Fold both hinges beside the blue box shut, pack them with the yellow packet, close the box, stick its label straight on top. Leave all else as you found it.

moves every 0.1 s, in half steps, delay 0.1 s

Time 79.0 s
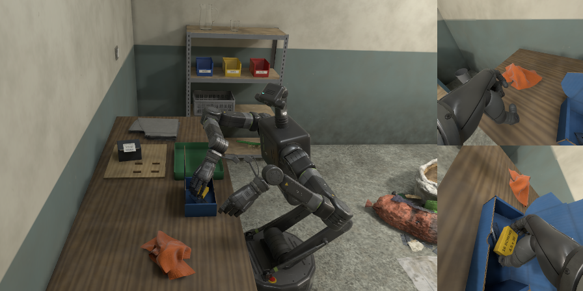C527 R490732580476597508467500405068t515507624i521593628m504587626r487588622l472590609e497681677 L513706517449582525557511581027t516482607i516424607m506456574r490460566l479461560e621710520

R501524503
R501510503
hold
hold
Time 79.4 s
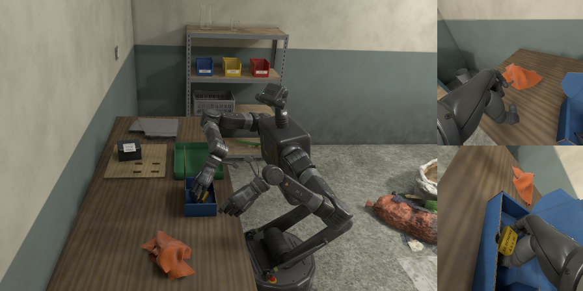C527 R490736580476597508467500405068t515507624i521593628m504587626r487588622l472590609e497683677 L513706517449582525557511581027t516482607i516424607m506456574r490460566l479461560e621710520

Rt500508500i500503499r500499500
R501496503t500503500i500501500m500498500r500499500
Rt500499500m500501500r500501500
R501492503t500498500i500502500m500501500r500502500l500502500
R501480503t500498500m500502500r500503500l500503499
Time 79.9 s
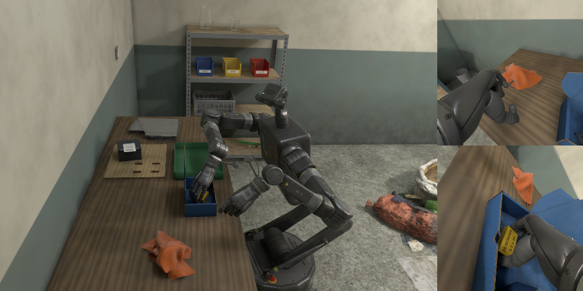C527 R490736580476597508467500405070t515506624i521594628m504589626r487588622l472590609e497683677 L513707517449582525557511581027t516482607i516424607m506456574r490460566l479461560e621710520

R501462503t500498500m500502500r500504500l500503499
R504436502t500498500m500502500
R505414503t500493500i500506499m500506500r500505500l500504498
R520406504t500494500i500508498m500505500
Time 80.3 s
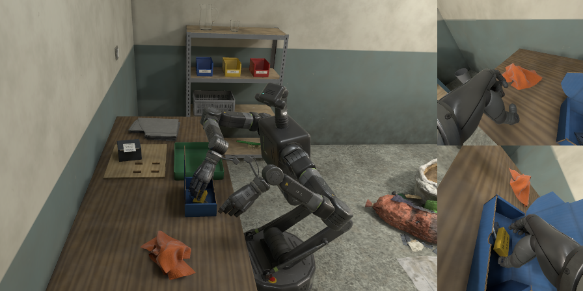C527 R490726580476597508467500405074t515504624i521593628m504591626r487592622l472593608e498677678 L513707517449582525557511581027t516482607i516424607m506456574r490460566l479461560e621710520

R533416507
R527448506
R510478503i500500499
Ri500498500
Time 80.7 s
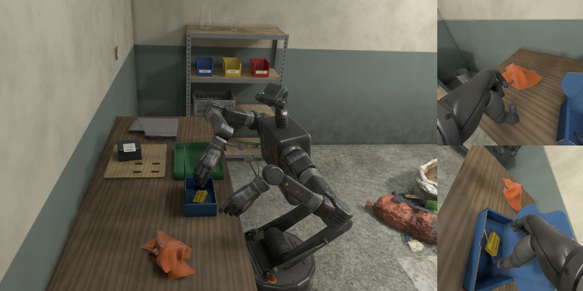C527 R495712580475597508467500405085t515498624i521601626m504595626r487596622l472596606e501671678 L513706517449582525557511581027t516482607i516424607m506456574r490460566l479461560e621710520

Ri500497499
Ri500497500
Ri500497500 Lt501502504i500497506m500500505r500500501
Lt502509512i500488514m499499520r500502512l501501504
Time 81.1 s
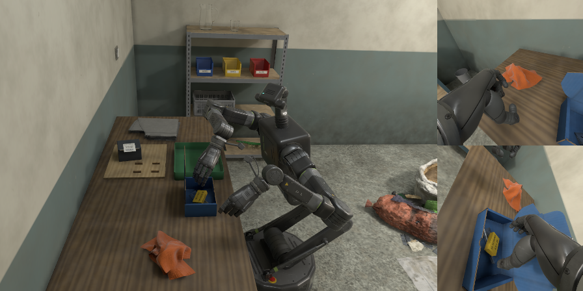C527 R495712580476597508467500405083t515498624i521597626m504595626r487596622l472596606e501671678 L513707517449582525557511581027t516482608i516423609m506456575r490460566l479461560e621710520

Lt501520516i502477516m498472544r499492537l501500525
Lt497526512i504475510m498446545r497459554l497477546
Lt498521505i505484503m499447529r498436542l492442540
Lt500510500m500462508r499449520l492440520
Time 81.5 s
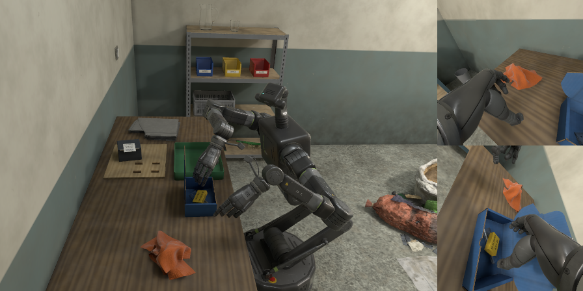C527 R495712580476597508467500405083t515498624i521596626m504595626r487596622l472596606e501671678 L513707517449582525557511581081t515505624i519397625m504421623r488440615l478453597e621710520

Lt500504499m500482500r500473501l495459498
Lr500487498l500482493
hold
Ll501497499 B499499500
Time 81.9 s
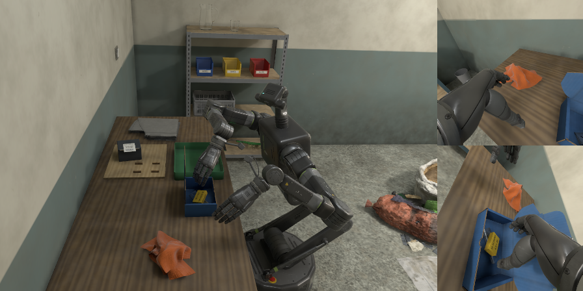C527 R495712580476597508467500405083t515498624i521596626m504595626r487596622l472596606e501671678 L513706517449582525557511581096t515512623i521395624m504394626r487397622l472398603e621710520

Ll500499499 B491496503
B478490508
B467484512
B463482513
